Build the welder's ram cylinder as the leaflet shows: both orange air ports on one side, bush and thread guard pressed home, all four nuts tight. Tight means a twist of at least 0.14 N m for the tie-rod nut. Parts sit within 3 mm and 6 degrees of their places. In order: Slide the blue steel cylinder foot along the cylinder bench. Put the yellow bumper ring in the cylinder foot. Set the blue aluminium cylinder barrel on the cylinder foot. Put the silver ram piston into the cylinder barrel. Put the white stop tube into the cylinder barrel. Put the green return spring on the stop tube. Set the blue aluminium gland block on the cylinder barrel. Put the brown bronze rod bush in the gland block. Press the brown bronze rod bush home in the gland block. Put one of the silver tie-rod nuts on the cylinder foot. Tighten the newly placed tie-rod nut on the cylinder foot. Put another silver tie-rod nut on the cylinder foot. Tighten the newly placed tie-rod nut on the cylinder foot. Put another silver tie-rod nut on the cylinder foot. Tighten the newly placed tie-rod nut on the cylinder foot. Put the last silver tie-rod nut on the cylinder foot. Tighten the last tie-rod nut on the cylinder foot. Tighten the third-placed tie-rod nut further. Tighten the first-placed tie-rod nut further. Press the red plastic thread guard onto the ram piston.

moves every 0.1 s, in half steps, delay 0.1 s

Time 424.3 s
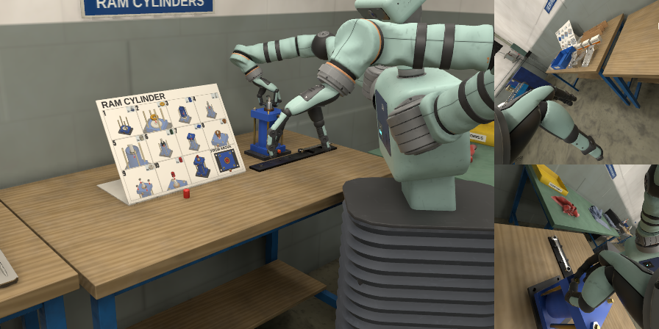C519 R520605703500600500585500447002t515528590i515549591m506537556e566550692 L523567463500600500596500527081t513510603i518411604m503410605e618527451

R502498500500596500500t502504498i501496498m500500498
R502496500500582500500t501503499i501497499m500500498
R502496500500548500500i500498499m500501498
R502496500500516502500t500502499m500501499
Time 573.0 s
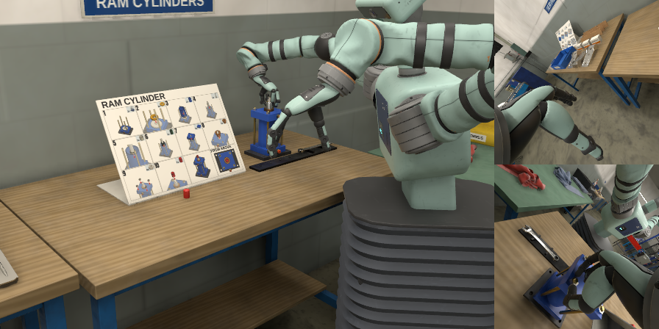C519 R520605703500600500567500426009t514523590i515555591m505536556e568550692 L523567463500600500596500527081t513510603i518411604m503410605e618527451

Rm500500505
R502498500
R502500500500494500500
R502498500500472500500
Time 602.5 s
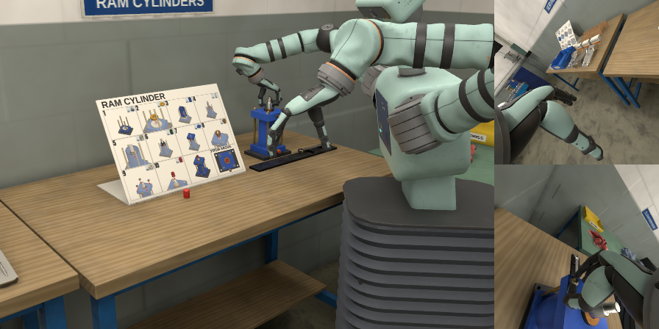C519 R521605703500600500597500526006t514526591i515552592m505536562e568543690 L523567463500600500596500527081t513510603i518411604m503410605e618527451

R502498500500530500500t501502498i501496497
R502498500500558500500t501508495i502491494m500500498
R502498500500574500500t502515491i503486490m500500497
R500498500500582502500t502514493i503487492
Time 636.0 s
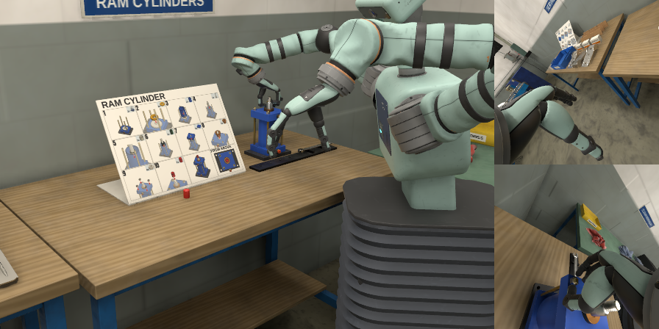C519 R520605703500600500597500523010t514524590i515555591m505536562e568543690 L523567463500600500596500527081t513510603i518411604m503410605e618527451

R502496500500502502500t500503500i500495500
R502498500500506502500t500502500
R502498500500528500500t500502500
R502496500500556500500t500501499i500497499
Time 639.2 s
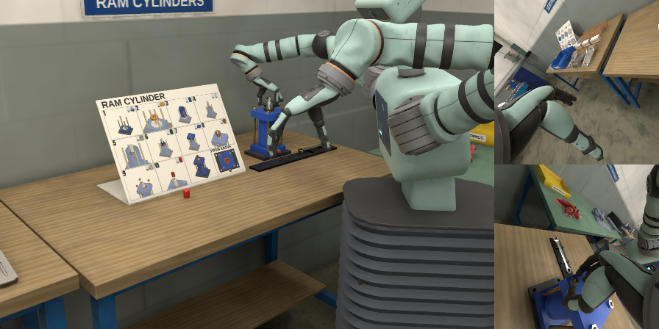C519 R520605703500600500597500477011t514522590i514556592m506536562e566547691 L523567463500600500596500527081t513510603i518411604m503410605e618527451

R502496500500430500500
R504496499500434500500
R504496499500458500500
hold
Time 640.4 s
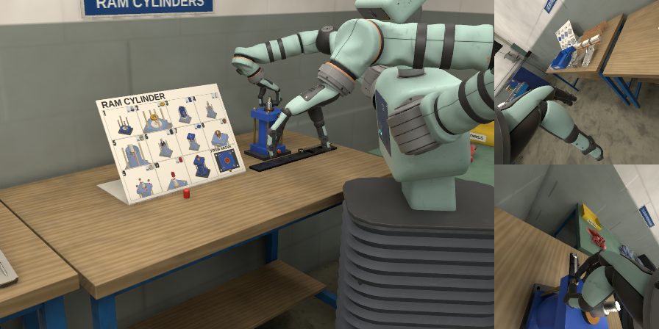C519 R521605703500600500598500521004t514526590i515551592m506536562e568544691 L523567463500600500596500527081t513510603i518411604m503410605e618527452

R502496500500556500500t501502498i501496498m500500499
R500498500500572500500t501509495i502490494m500500498
R500498498500580500500t502516492i503485490m500500497
R500498500500582500500t502514493i503486491m500500497
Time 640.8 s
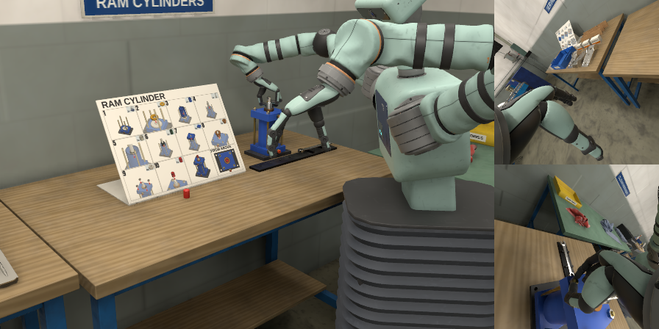C519 R520605703500600500595500470004t513527590i515549591m506536560e566547691 L523567463500600500596500527081t513510603i518411604m503410605e618527451

R500498500500582500500t503515493i503485491m500500497
R500498500500578500500t504513493i502486492m500500497
R502498502500566500500t504512494i502488493
R503498504500538502500t504510495i501490495m500500497
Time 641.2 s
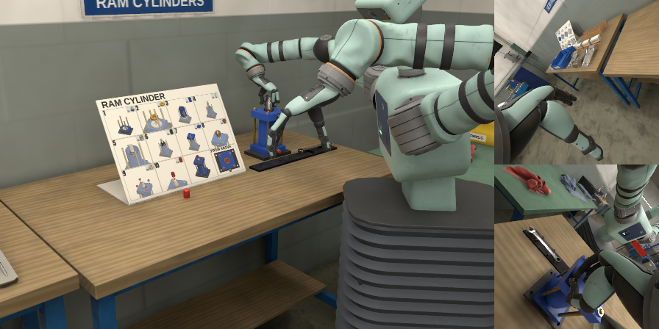C519 R520605702501600500564500423002t512527590i517548591m506536557e569552693 L523567463500600500596500527081t513510603i518411604m503410605e618527451

R504500503500514502500t504509496i500491495
Rt504507497i500492496m500500498
Rt504506497i501493496m500501498
R502500502500498500500t503504498i501495497
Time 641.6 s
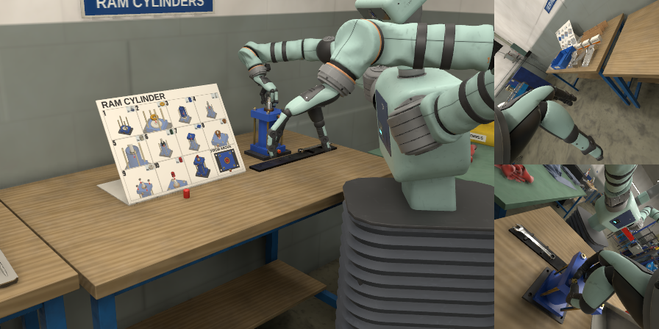C519 R520605702500600500558500419003t512527590i515549591m506537554e570553694 L523567463500600500596500527081t513510603i518411604m503410605e618527451

Rt501502499i500498499m500500501
R504500503500492500500t499500500i500501500
R504500501500464500500t499498500i500501500
R502500500500436502500i500502500
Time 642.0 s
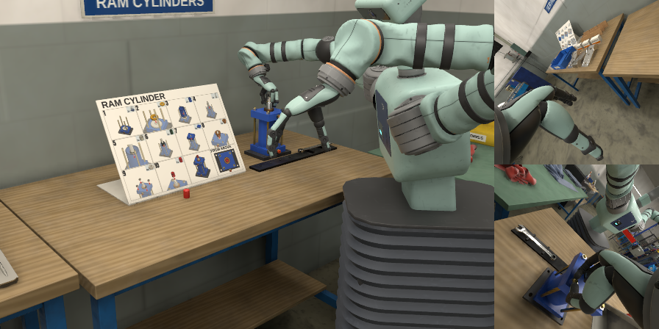C519 R520605703500600500567500426004t512527589i515550592m506537555e569552693 L523567463500600500596500527081t513510603i518411604m503410605e618527451

R502498498500422502500t500497501i500503500
R504496497500426500500t500495501i499506500m500500501
R502496500500454498500t501497501i499506500m500500504
Rt502499500i499504500m500500505
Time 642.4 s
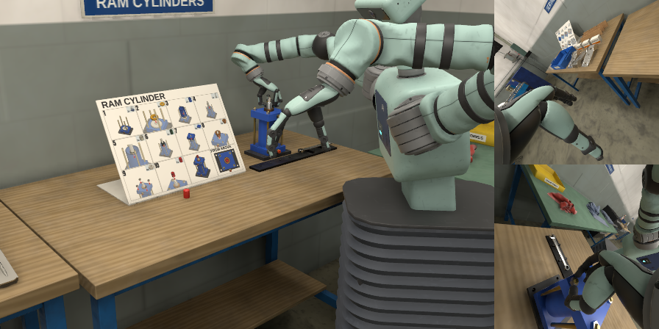C519 R520605703500600500594500467011t512522590i515555592m506537556e565548691 L523567463500600500596500527081t513510603i518411604m503410605e618527452

R502498500t502500500m500500505
Rm500500504
R504498499500494502500
R504496499500466502500
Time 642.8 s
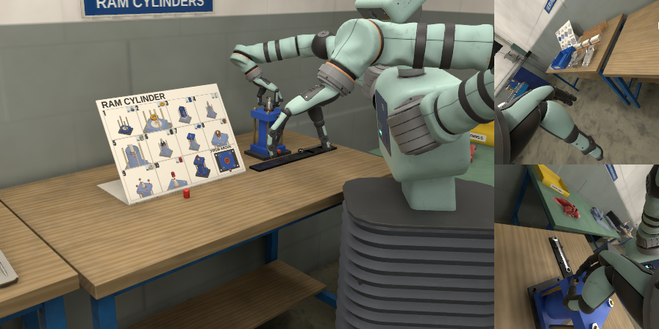C519 R520605703500600500595500469011t514522590i514557591m506536562e566548691 L523567463500600500596500527081t513510603i518411604m503410605e618527452

R502496498500434500500
R502496498502420500500
R502496500502424500500
R502496500500454500500
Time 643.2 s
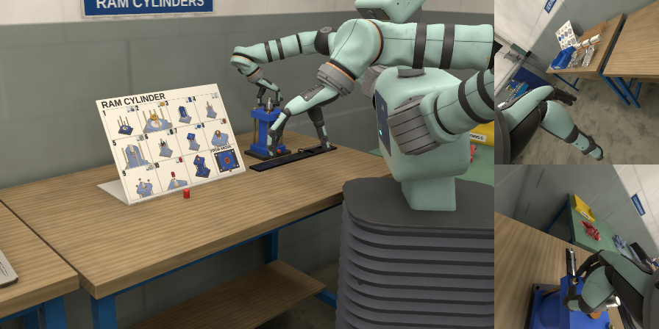C519 R520605703500600500597500523012t514522590i514557591m506536562e568544691 L523567463500600500596500527081t513510603i518411604m503410605e618527452

hold
hold
hold
R502498500t500502500i500497500
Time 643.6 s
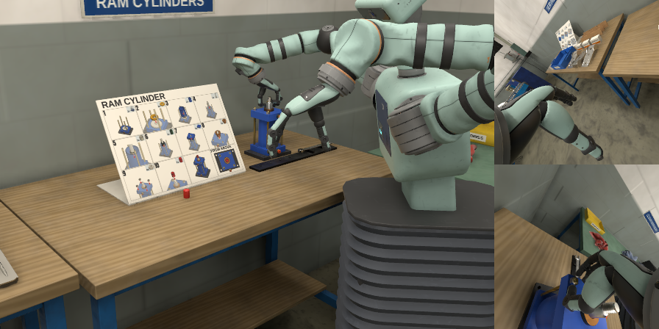C519 R520605703500600500596500529012t514522590i514557591m506536562e568543691 L523567463500600500596500527081t513510603i518411604m503410605e618527451

Rt501505500i501495500
hold
R504498499500506500500i501495500
R502498500500530500500
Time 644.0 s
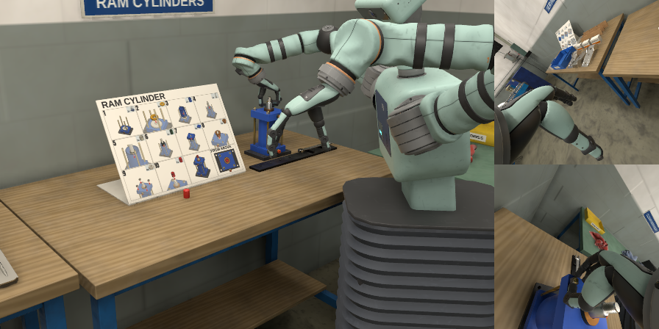C519 R520605703500600500596500527005t515526590i515552592m506536562e568544691 L523567463500600500596500527081t513510603i518411604m503410605e618527452

R502496500500558500500t500498500i500499500
R502496500500576500500t500505497i501494496m500500499
R500498500500584500500t501513493i502487492m500500497
R500498500500586502500t502517490i503484489
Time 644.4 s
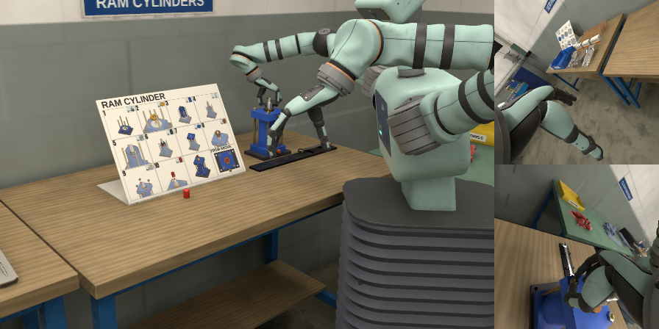C519 R520605703500600500597500474004t514527590i516550591m506537561e565547690 L523567463500600500596500527081t513510603i518411604m503410605e618527451

R500498500500586502500t502515492i502485490m500500497
R502498500500580500500t504516492i501483490m500500497
R502498500500568500500t505514493i501485492
R502498502500540500500t505513493i502487493m500500497
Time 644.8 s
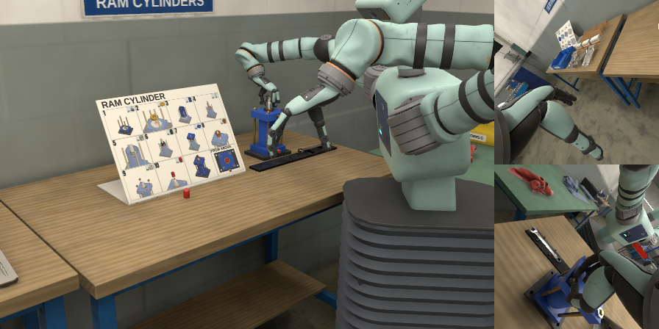C519 R520605703500600500565500424002t512528590i516549591m506537557e569552693 L523567463500600500596500527081t513510603i518411604m503410605e618527451

Rt505511494i501489494
Rt505508496i501491495m500500497
Rt505507497i501493496
Rt503504498i499495497
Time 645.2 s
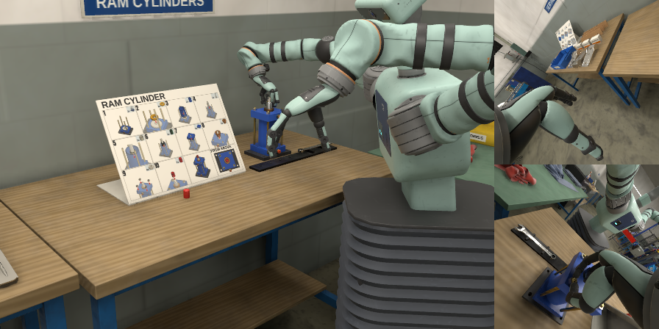C519 R520605703500600500560500420002t513528590i516549592m506537554e570553694 L523567463500600500596500527081t513510603i518411604m503410605e618527451

Rt501502499i501498499m500500501
R502500502500494500500t499500500i501500500
R502500500500466500500t499498500i501501500
R504500499500436502500t499497501i500502500
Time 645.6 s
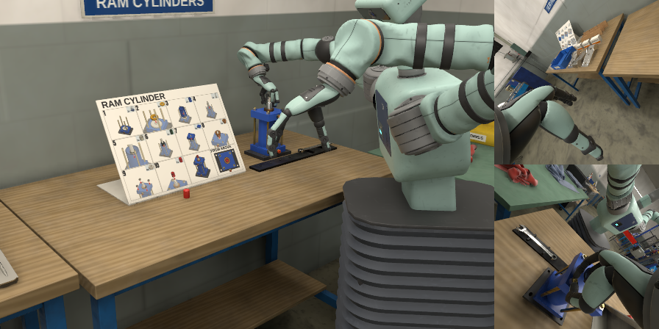C519 R520605703500600500568500427003t513527589i517550592m506537555e568552693 L523567463500600500596500527081t513510603i518411604m503410605e618527451

R504498499500424502500t499497501i500502500
R502498498500428500500t500494502i500506500m500500501
R502496498500456498500t501496500i499506500m500500504
Rt502498500i499506500m500500505
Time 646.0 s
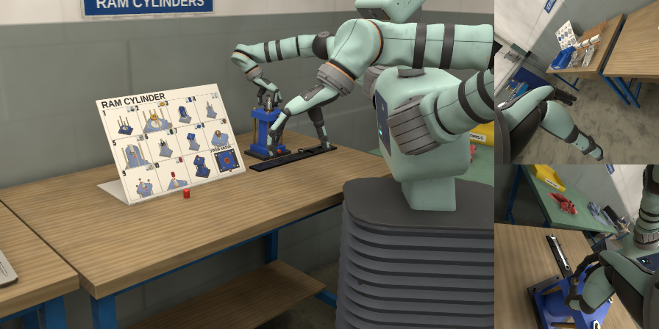C519 R520605703500600500594500467011t513522591i517555592m506537556e565548691 L523567463500600500596500527081t513510603i518411604m503410605e618527452

Ri498502500m500500505
Ri498500500
R502498500502494502500t501502500i499498500m500500503
R502498498502468502500t501503499i500497499m500500501
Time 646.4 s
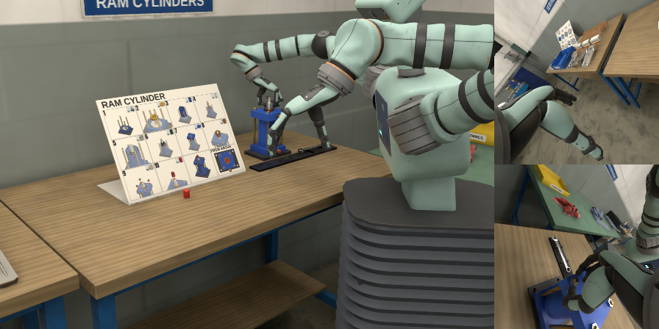C519 R520605703500600500595500469011t514522590i515557592m506536561e566548691 L523567463500600500596500527081t513510603i518411604m503410605e618527452

R504498497500440500500t501508497i501493497m500500498
R504498499500428500500t501511496i502490496
R502498500500430500500i501492497m500500497
R504496499500458500500t499496501i499504502m500500502
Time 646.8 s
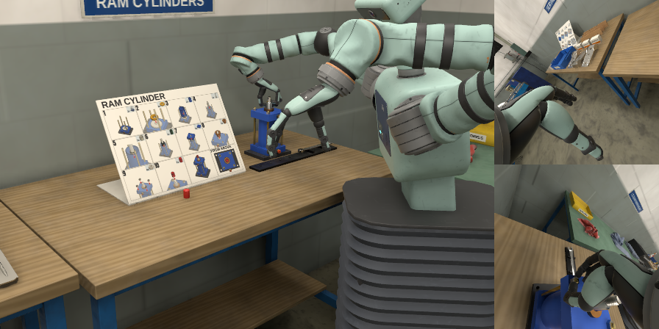C519 R520605703500600500598500518003t515528589i516551589m506536560e568544691 L523567463500600500596500527081t513510603i518411604m503410605e618527452

R504496499500486500500t499494502i498505503
Ri498506503
Ri499503501
Rt500502500i500497500
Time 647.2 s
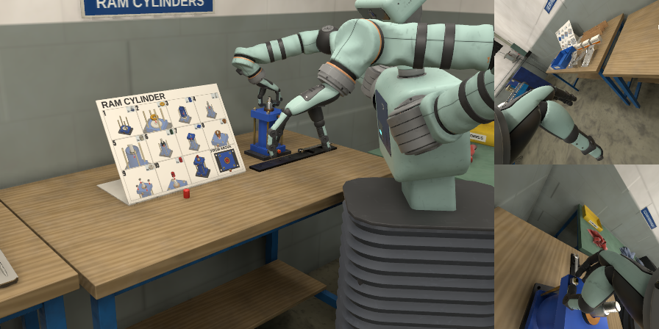C519 R521605703500600500597500524011t514523591i514556592m506536562e568544691 L523567463500600500596500527081t513510603i518411604m503410605e618527452

Rt500505500i501494500
hold
R502498500500502500500i501495500
Rt500497500i501495500
R502498500500502500500t500500498i500497498
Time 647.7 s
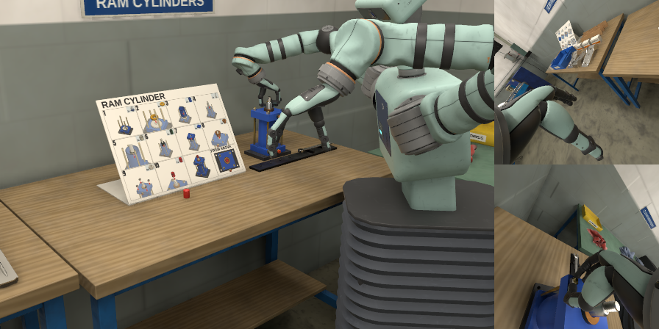C519 R520605703500600500597500524004t515527591i515550592m506536562e568544691 L523567463500600500596500527081t513510603i518411604m503410605e618527451

R502500500500504500500t501509495i502490494m500500498
R500500500500512500500t502517491i503485489m500500497
R500498498500522502500t502518490i503483488
R500500500500528502500t502519490i503482488m500500497
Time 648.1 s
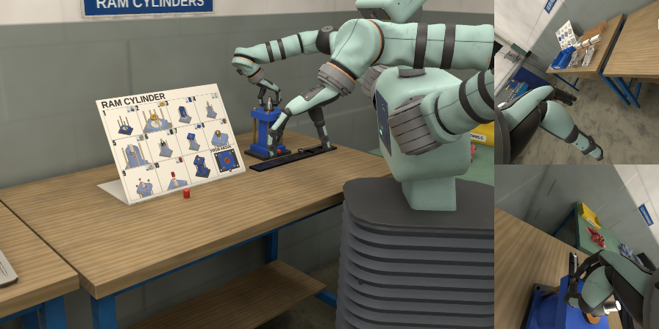C519 R521605703500600500599500517003t514527590i516548591m506537560e567544691 L523567463500600500596500527081t513510603i518411604m503410605e618527451

R500500500500530500500m500500497
R500500498500532500500t504518490i503481487
R500500498500534500500m500500497
R500500498500534500500
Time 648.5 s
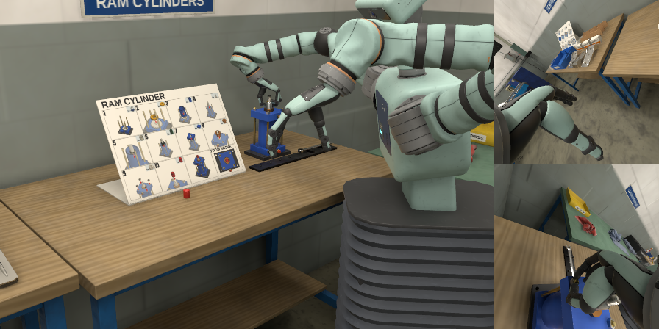C519 R521605703500600500600500494003t512527590i516549592m506537557e566546690 L523567463500600500596500527081t513510603i518411604m503410605e618527451

R500500498500534500500
R500500498500530500500t506519489m500500498
R500500498500526500500
R500500498500518500500
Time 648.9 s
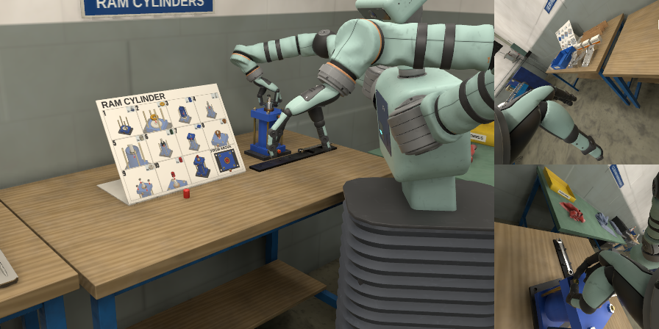C519 R520605703500600501596500471003t512527590i516549592m506537554e566548691 L523567463500600500596500527081t513510603i518411604m503410605e618527451

Rm500501499
hold
hold
R500498498t503510495i501489494
R500496498498500500500t499500500i500499500m500499500
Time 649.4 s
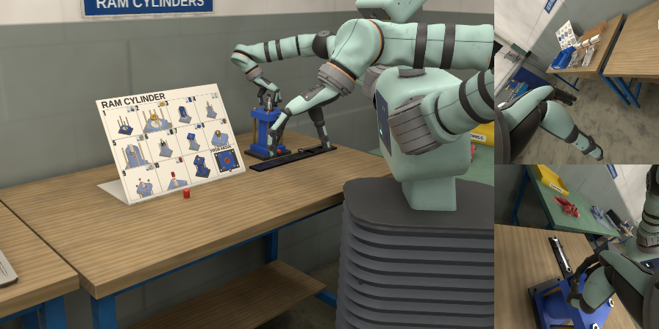C519 R520605703500600501594500466003t511527590i516549592m506538553e565548691 L523567463500600500596500527081t513510603i518411604m503410605e618527451

Rt500499500i500501500
R499496496500500500500t501498500i501502500
Rt501497500i501503500
Rt500496500i500503500
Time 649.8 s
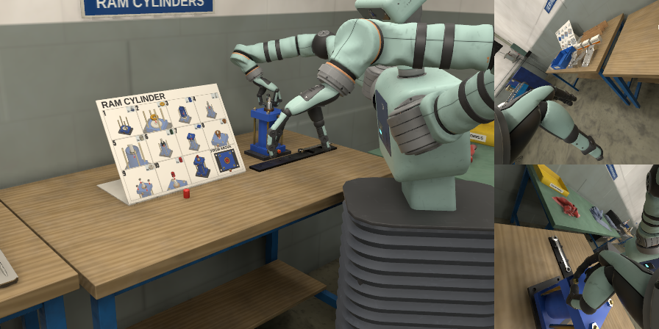C519 R520605703500600500594500467005t512526590i516551592m506537553e565548691 L523567463500600500596500527081t513510603i518411604m503410605e618527451

Rt500498500i500504500
Rm500500502
Rt502500500i499502499m500500505
Rm500499506
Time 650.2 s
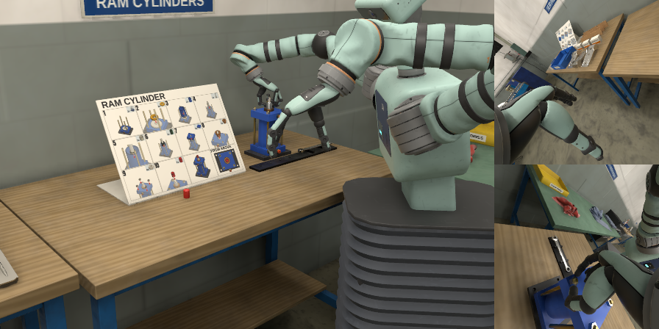C519 R520605703500600500594500466009t512524590i516555592m506536555e565548691 L523567463500600500596500527081t513510603i518411604m503410605e618527452

R502498500500498500500t502500500m500500505
R502498500500486500500i499500500m500500505
R504498499500474500500t501500500
R504498497500468500500
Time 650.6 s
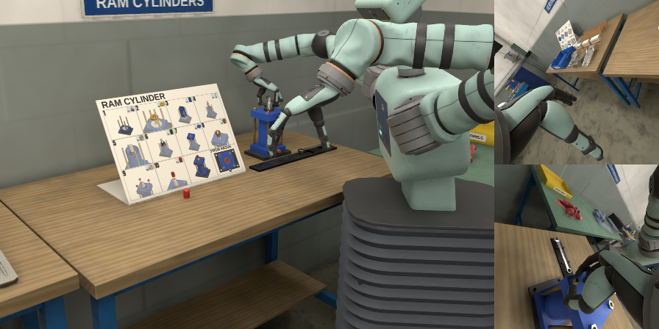C519 R520605703500600500597500476009t514524590i515555591m506536561e566547690 L523567463500600500596500527081t513510603i518411604m503410605e618527452

R502498498500468500500
R502498500500480502500
hold
hold
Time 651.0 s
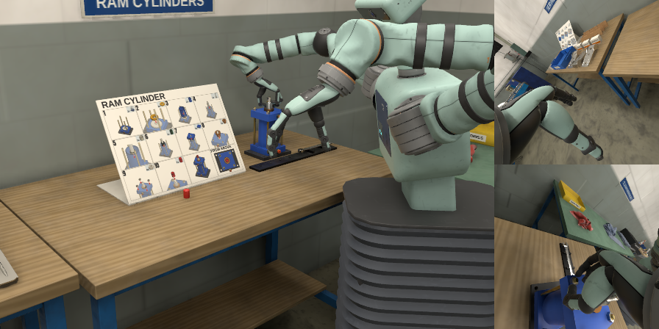C519 R520605703499600500600501491009t514524590i515555591m506536562e566546690 L523567463500600500596500527081t513510603i518411604m503410605e618527452

hold
Rt500505500i500495500
hold
R502498500500502500500
Rt500498500i500495500
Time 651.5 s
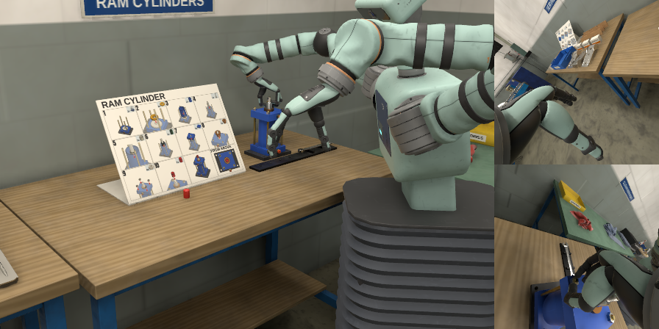C519 R520605703500600500600500491004t514527591i515550591m506536562e566546690 L523567463500600500596500527081t513510603i518411604m503410605e618527451

hold
R502498500500504500500t501505497i501494497m500500499
R500500500500512500500t502514493i503489492m500500498
R500500500500522500500t503519490i504484488m500500497
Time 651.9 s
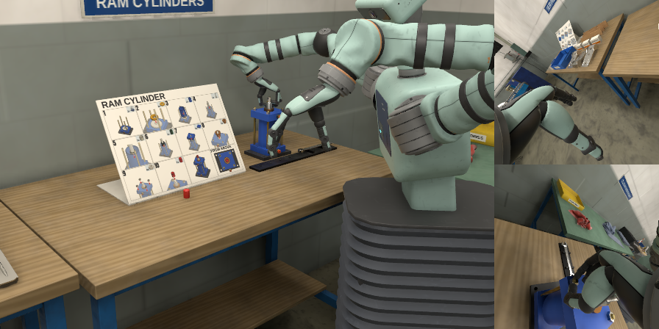C519 R521605703500600500599500486003t514527590i515549591m506536561e566546690 L523567463500600500596500527081t513510603i518411604m503410605e618527451

R500500500500528500500
R500498498500532500500t503519490i504482488m500500497
R500500498500532500500
R500500498500532500500t505519489m500500497
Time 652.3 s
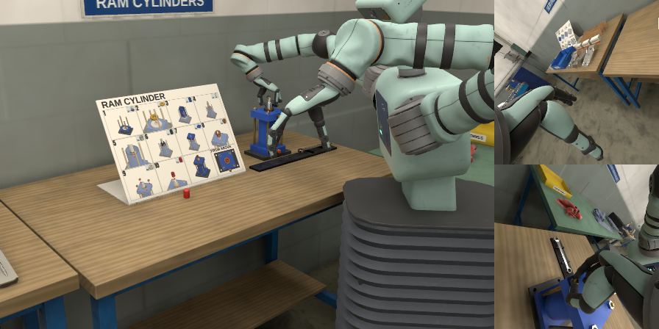C519 R520605703500600500593500464003t512527590i516549592m506536558e565548691 L523567463500600500596500527081t513510603i518411604m503410605e618527451

R500500498500534500500
R500500498500534500500
R500500498500532500500m500500497
R500500498500526500500
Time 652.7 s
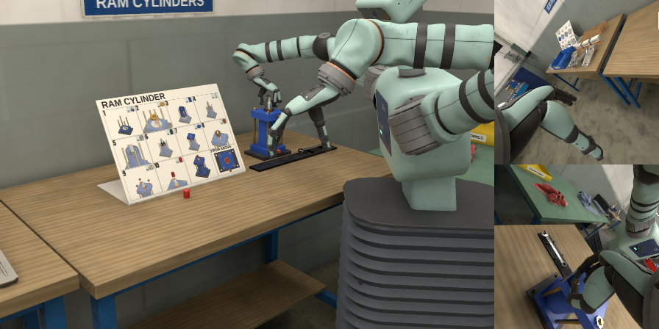C519 R520605703500600500582500443003t511527590i516549592m506536556e566550692 L523567463500600500596500527081t513510603i518411604m503410605e618527451

R500500498500516500500
hold
Rt508519489m500501499
hold
Rt506515492i502485491
R499498496t502505498i500495498
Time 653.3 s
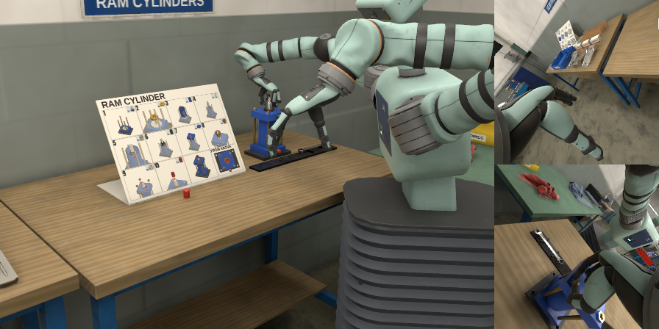C519 R520605703500600500578500437003t510527590i516549592m506537553e567550692 L523567463500600500596500527081t513510603i518411604m503410605e618527451

R500496498500500500500t500499500i500501500m500499501
Rt500498500
Rt500497500i500502500
Rt500497500i500503500
Rt500497500i500504500
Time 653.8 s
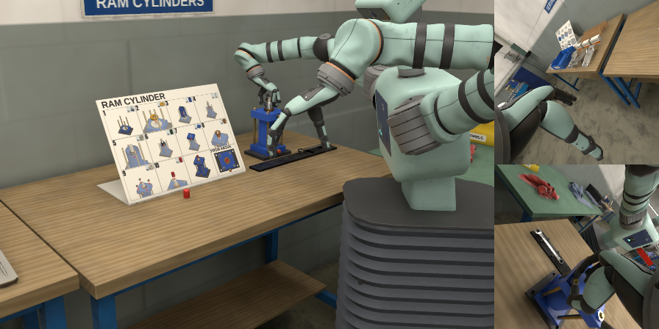C519 R520605703500600500578500438006t510525590i516551592m506536554e567550692 L523567463500600500596500527081t513510603i518411604m503410605e618527451

hold
Rt502499500i499502499m500500503
Rt503500500m500500505
Ri499500500m500500505
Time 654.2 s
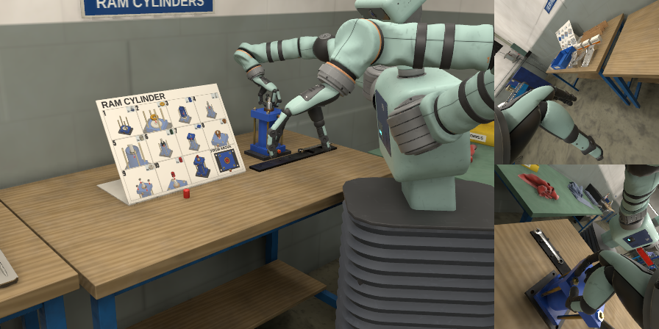C519 R520605703500600500578500437009t511523590i516555592m506536555e567550692 L523567463500600500596500527081t513510603i518411604m503410605e618527451

R502496498500496500500t502501500m499500505
R502498498500476500500t502500500m499500504
R502498498500454500500
R502498498500446500500
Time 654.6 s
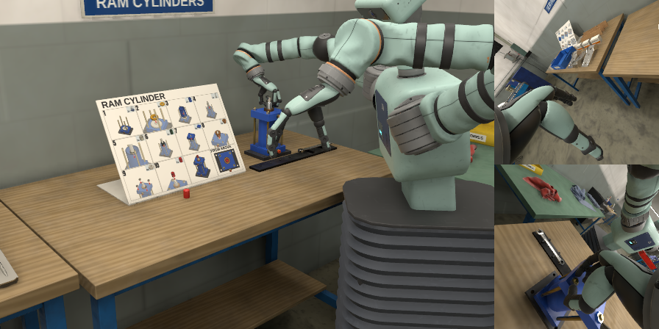C519 R520605703500600500585500448009t514524590i515555592m505536561e566549691 L523567463500600500596500527081t513510603i518411604m503410605e618527452

R502498498500448500500
R504498499500468500500
hold
hold
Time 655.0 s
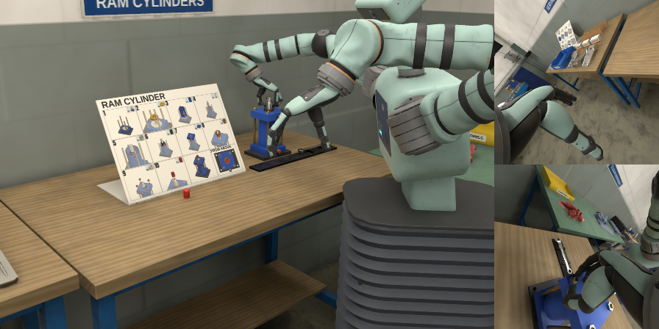C519 R520605703500600500597500476009t514524590i515554592m505536562e565547690 L523567463500600500596500527081t513510603i518411604m503410605e618527451

hold
Rt500502500i500497500m500501501
Rt500505500i500495500
hold
R502498500500502502500i500495500
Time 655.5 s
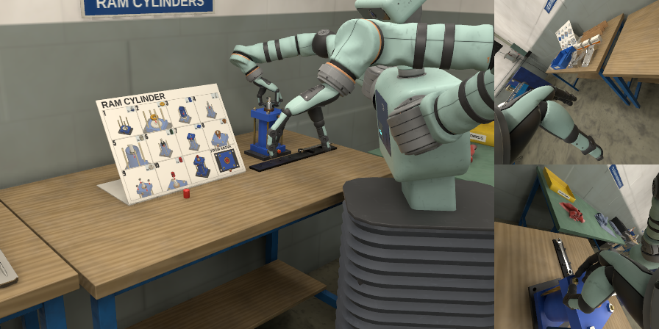C519 R520605703500600500597500475005t514526590i515551592m505537562e565547690 L523567463500600500596500527081t513510603i518411604m503410605e618527451

Rt500497500i501495500
R502498500500504500500t500501499i500497499
R502500500500512500500t501509495i502491494m500500498
R500500500500522500500t502517491i503485489m500500497
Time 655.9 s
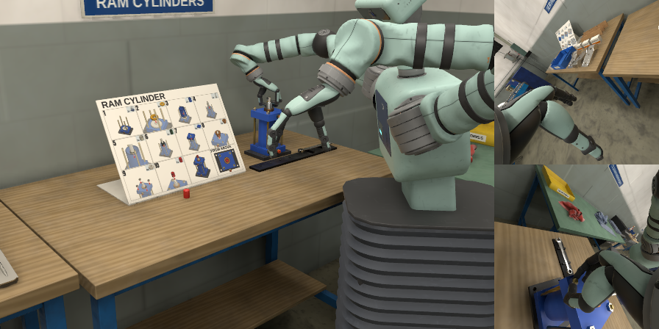C519 R520605703500600500596500472004t514526590i515549592m505537562e566547691 L523567463500600500596500527081t513510603i518411604m503410605e618527451

R500500500500528500500t503518490i504483488
R500500500500530500500t503519489i504481487m500500497
R500500500500532500500
R500500500500534500500m500500497
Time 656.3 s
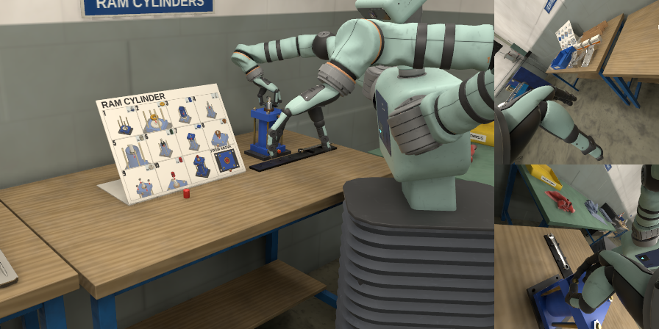C519 R520605703500600500588500453003t513527590i516549592m505537559e566549691 L523567463500600500596500527081t513510603i518411604m503410605e618527451

R500500500500534500500
R500500498500532500500
R500500498500530500500m500500498
R498500498500528500500
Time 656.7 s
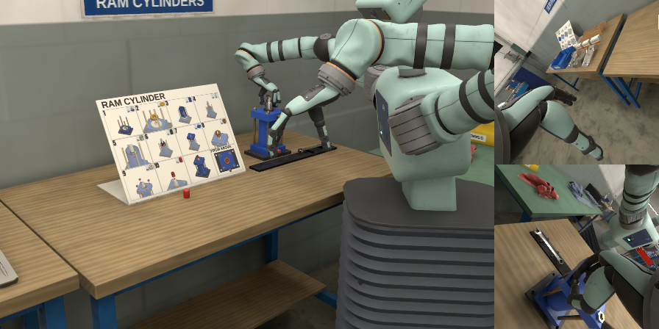C519 R521605703500600500574500433003t510527590i516549592m505537557e568551693 L523567463500600500596500527081t513510603i518411604m503410605e618527451

Rt509520488m500500498
R498500498500506500500m500500498
hold
hold
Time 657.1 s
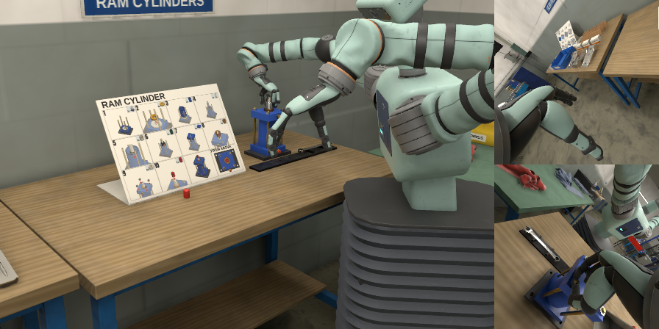C519 R521605703500600500567500426003t509527590i516549592m505537554e568552693 L523567463500600500596500527081t513510603i518411604m503410605e618527451

R498498498t507516492i502485491m500501499
R498496498t503506498i501494498m500501500
Rt500499500i500501500m500500501
Rt499498500
Rt499497500i499502500
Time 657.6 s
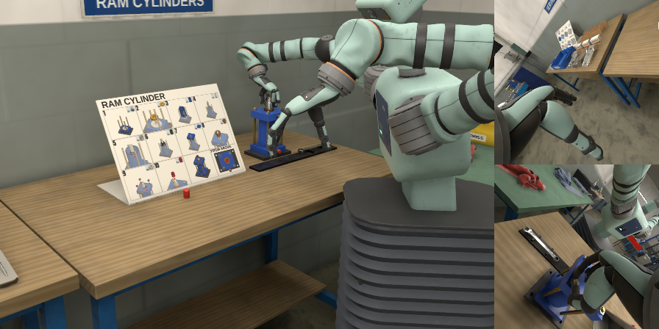C519 R520605703500600500567500426004t509527590i516550592m505537554e568552693 L523567463500600500596500527081t513510603i518411604m503410605e618527451

Rt499496500i499503500
Ri500504500
Rt500498500i500504499
Ri500502500
